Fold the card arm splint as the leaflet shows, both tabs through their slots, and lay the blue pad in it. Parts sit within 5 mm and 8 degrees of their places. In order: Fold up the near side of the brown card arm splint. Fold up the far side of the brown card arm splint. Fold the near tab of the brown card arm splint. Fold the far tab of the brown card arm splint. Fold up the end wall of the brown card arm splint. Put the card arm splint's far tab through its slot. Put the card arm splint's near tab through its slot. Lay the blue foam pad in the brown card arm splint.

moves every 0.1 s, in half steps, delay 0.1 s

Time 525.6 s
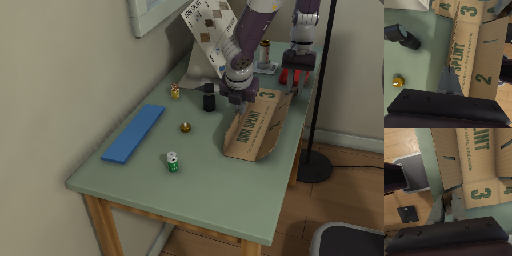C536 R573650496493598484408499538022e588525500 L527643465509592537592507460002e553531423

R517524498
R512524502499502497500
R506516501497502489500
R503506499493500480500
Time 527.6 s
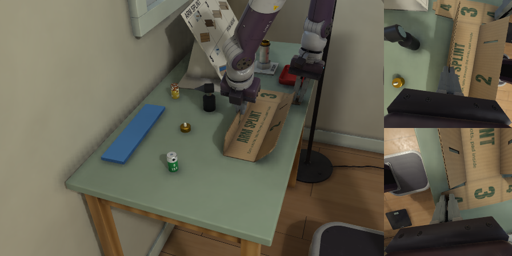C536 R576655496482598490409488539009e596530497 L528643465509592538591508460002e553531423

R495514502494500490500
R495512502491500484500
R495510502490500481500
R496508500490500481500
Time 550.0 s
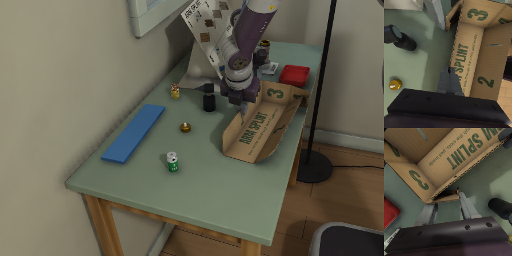C536 R538649499509599486417500444052e574538495 L529643464513593536590505456004e553531423

hold
hold
R501500507500530500500 L502516501502496505500
R500500516500560500500 L504516502502496508500
R501498519500572500500 L504516500504496509500
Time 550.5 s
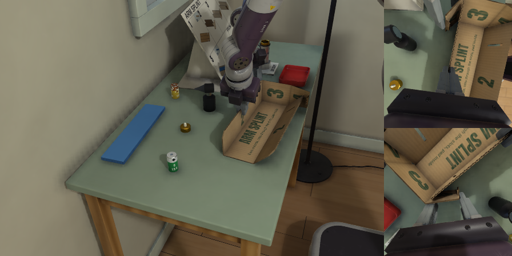C536 R538649500508599485413500451052e575537496 L529643464512592536590506457004e553531423

R504498518500572500500 L504516500502496508500
R508500518498572499500 L504516502502496505500
R508500518500574500500
R512500516500574500500
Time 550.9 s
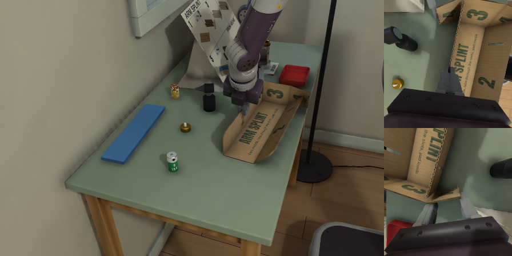C536 R539648505498598482401500511052e578534501 L530643464507592538589511457004e555530422

R516498513500566500500
R519498508501544498500
R517500498501518498500
R514500491498498499500
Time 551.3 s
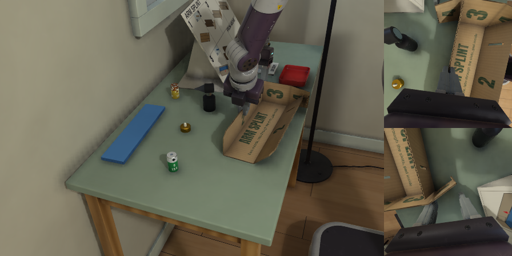C536 R542648507491599485413500549052e580532502 L530643464508592538589511457004e555530422

R514500487498488499500
R513500489498488499500
R510500490
hold
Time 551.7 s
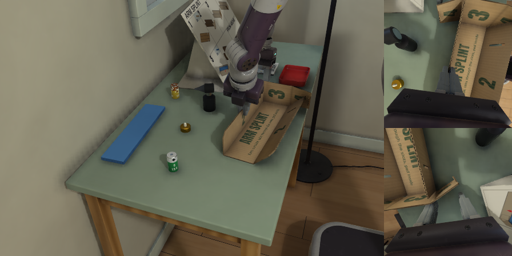C536 R543648506491598485412499547051e580531502 L530643464508592538589510456005e555530422

hold
hold
R509490496499500497500 L501516503498498499500
R513478498499504497500 L503516499497500496500
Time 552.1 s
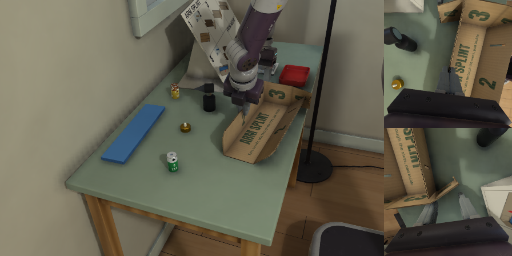C536 R544648506491598485412499547051e580531502 L530643464508592538589510456005e555530422

R512472499 L505516498497502496500
R510476499 L505516498497502496500
R507492495
R507514490 L499516502500496500500
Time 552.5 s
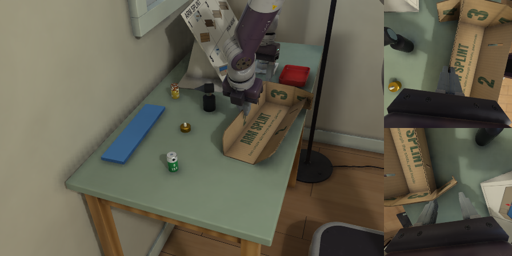C536 R546644506491599486413499549052e583526501 L531643463513593535588505452004e554531423

R508524489 L499516502
R509528487
R508526489
hold
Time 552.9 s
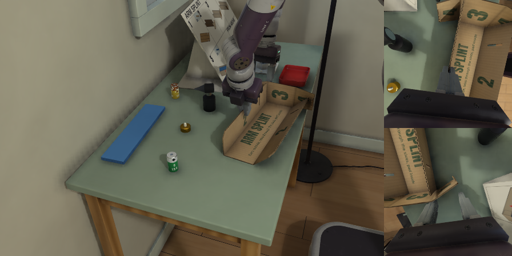C536 R546647505491598485413499549051e581528501 L531643463515593535588504452004e553531423

R504506493
hold
hold
hold
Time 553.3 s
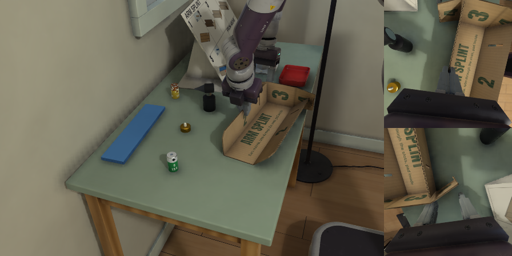C536 R546648505491598485413499549051e581529501 L531643463515593535588504452004e553531423

R510500510498502499500
R519500524498508499500
R521500532
R523504533
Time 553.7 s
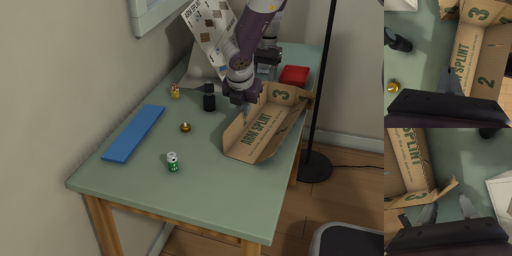C536 R548648508491598485414500552052e582529503 L531643463514593535588504452004e553531423

R524510527
R523514521
R522512523 L500510500
R522504523500500500489 L500506500
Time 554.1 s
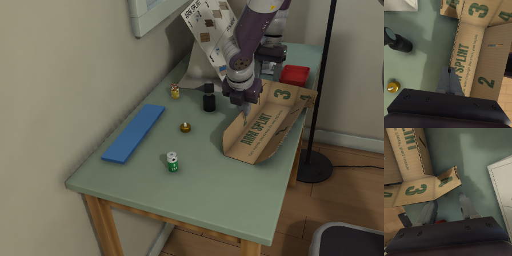C536 R554650515491598485415500552052e585531510 L531643463514593535588504452004e553531423

R518476505500498500500 L499502502
R513448484499494502489 L502500501
R508440464496492503500
R506448446496492503487
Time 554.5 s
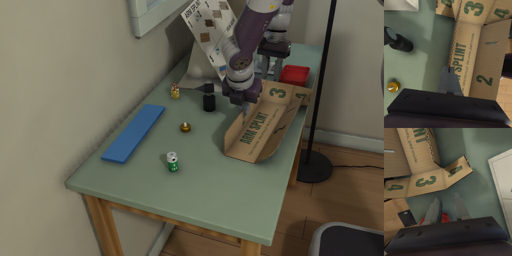C536 R557645516490598484413500550030e588525509 L530643464514593535588504453002e554531423

R503470427
R500494411
R489516410498500499500
R478536418
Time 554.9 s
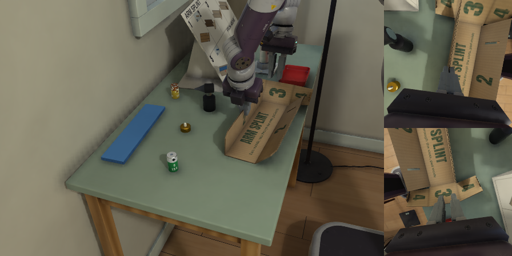C536 R557639500490598483412499547017e589518499 L531643464514593535588505454002e554531423

R477558438
R479570459499500502503
R489556478
R497536494499500502495
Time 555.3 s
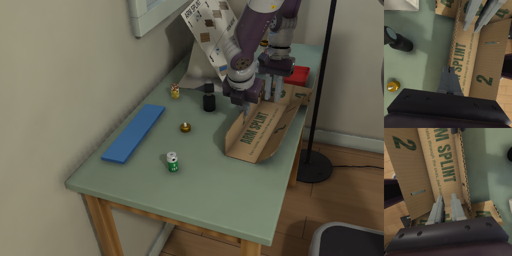C536 R553651487491598482412500547020e580528491 L531643464514593535589504454002e554531423

R500522500
R500516500
R500516500
hold
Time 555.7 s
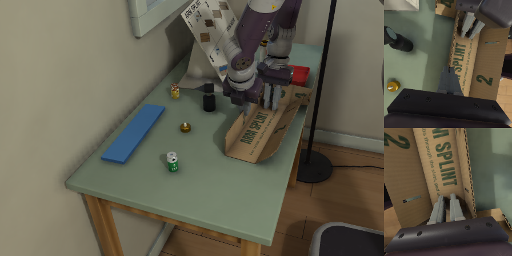C536 R552655486490598482412499547015e578533491 L531643463513593535589505454002e554531423

hold
L499498502500500500514
L500498500500500500511
L500498500
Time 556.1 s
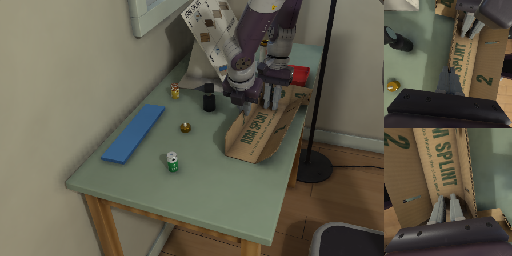C536 R552655486490598482412499547015e578533491 L530643464513593535589505454016e554531423

hold
hold
L501496498
L501494498500500500487
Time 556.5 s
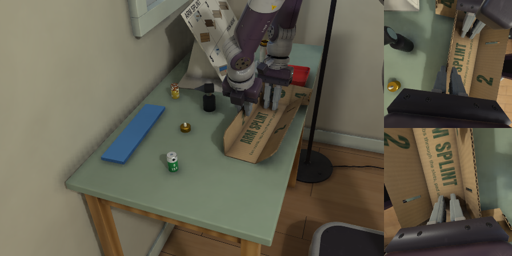C536 R552655486490598482412499547015e578533491 L530643464513593535589505454013e554531423

hold
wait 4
L500498500
L500504500
R500506500 L500508500
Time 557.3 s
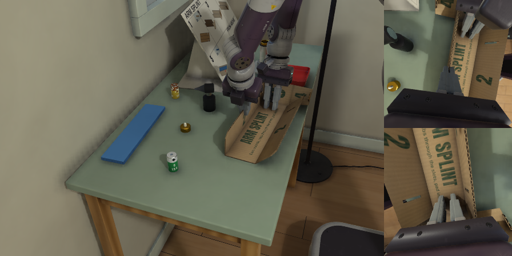C536 R552655486490598482412499547015e578533491 L531643463514593535589504454002e554531423

R500490500 L500514500
R505462507 L500516500
R511430522 L502516501501500503500
R520428543500500500505
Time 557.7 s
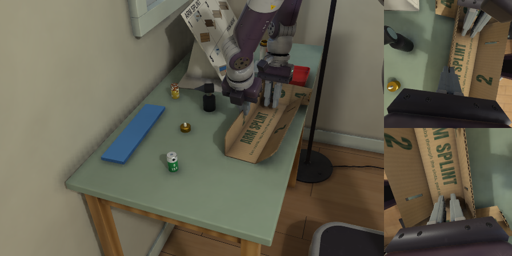C536 R553652487490598482412500547015e580529492 L530643464514593535589504454002e553531423

R524444565
R519464583499498497510
R510484592
R497502585502500496511
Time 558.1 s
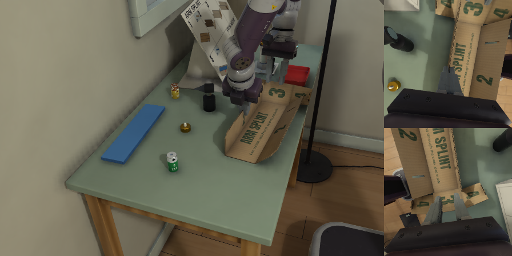C536 R557639500489598481412499547030e588519500 L530643463513593535589505454002e553531423

R489518567504500497500
R483526552505500498511
R482528550506500497500
R487538536
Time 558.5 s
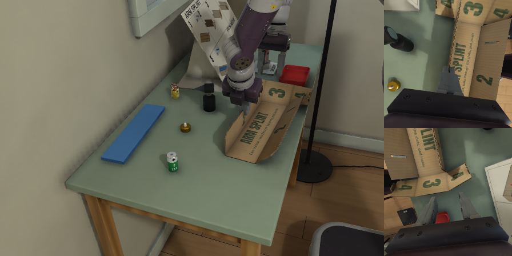C536 R555642515491598482411500546052e588524509 L530643464514593535589505454002e553531423

R493552517
R498546504
R500522500
R500506500502500501500
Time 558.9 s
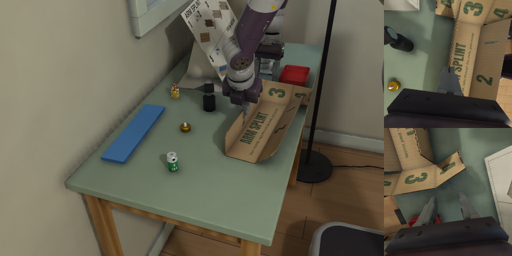C536 R553652520492598484411501546052e585534513 L530643464514593535589505454002e553531423

hold
hold
hold
R493494480
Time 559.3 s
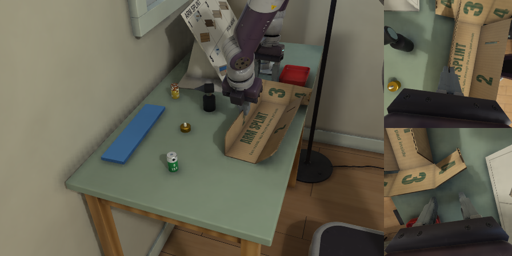C536 R553652521492598484411500546052e584534513 L530643464514593535589505454002e553531423

R483488464
R480484462
R482482465
R484484466
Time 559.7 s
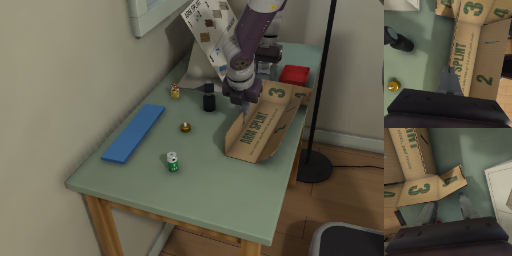C536 R549649513492599485411500546052e583531507 L530643464514593535589505454002e553531423

R483490468
R484496471
R486500475500498500500
R488504480500488500500
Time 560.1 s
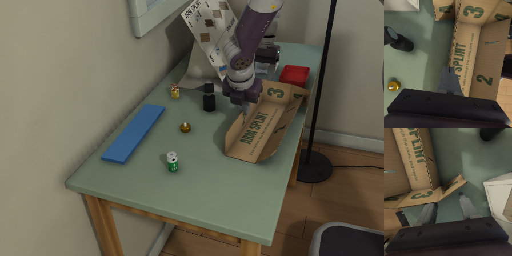C536 R546647507492598484411500546052e582530503 L530643464513593535589505454002e553531423

R490508485500474500500
R488510484499458502500
R486506483501444503500
R489500483501436503500
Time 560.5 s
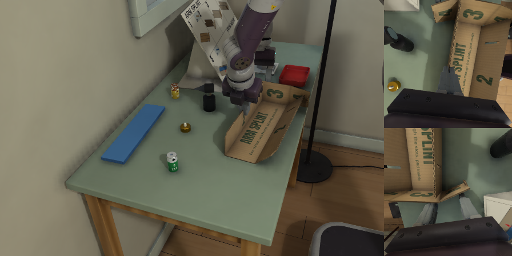C536 R544648504497598483402501522052e580532501 L530643464514593535589505454002e553531423

R492498482499434502500
R495500484499436502500
R498500483500438500500
R500500484500444500500
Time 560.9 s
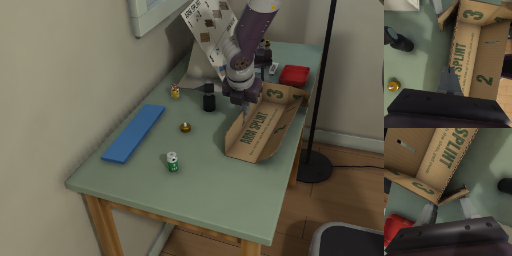C536 R542648500505599484404500472052e577534498 L530643464514593535589505454002e553531423

R500500487500454500500
R500500491498474499500
R500500496498490499500
hold
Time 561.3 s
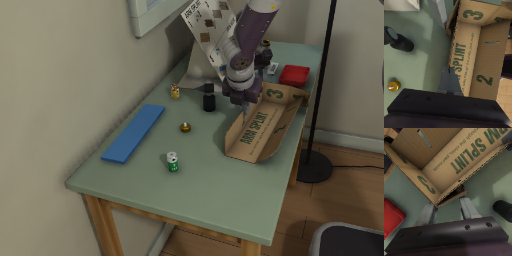C536 R542648498510598485416500446053e576535495 L530643464514593535589505454002e553531423

hold
hold
R502500496500496500500
R501498494500488500500
R501498494500482500500
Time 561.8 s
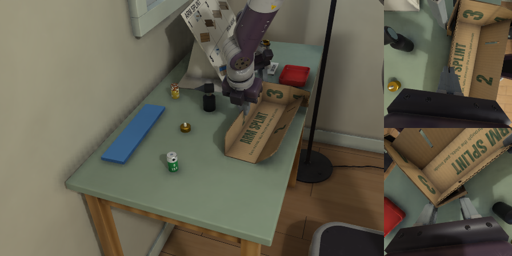C536 R542648498510598486418500442053e575535494 L530643464514593535589505454002e553531423

R501500494499478502500
R502500492499476502500
R502500492500474500500
R504498493500474500500 L502516501498500499500
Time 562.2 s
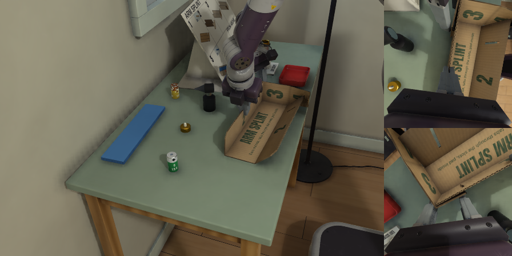C536 R543648496512599488429500430052e575535493 L530643464514593535589505454002e553531423

R506498494500478500500 L499516502497500496500
R506500494499486497500
R505498496
R498498504498506499500
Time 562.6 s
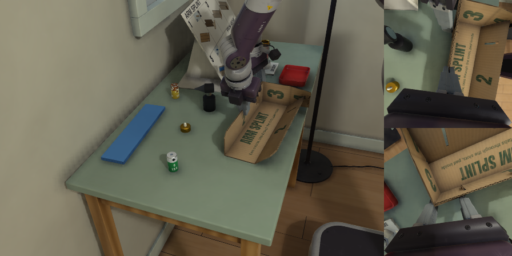C536 R542648496513599490438500421052e575535492 L530643464516593534588502453002e553532423

R494496511498512499500
R492496511498508499500
hold
hold
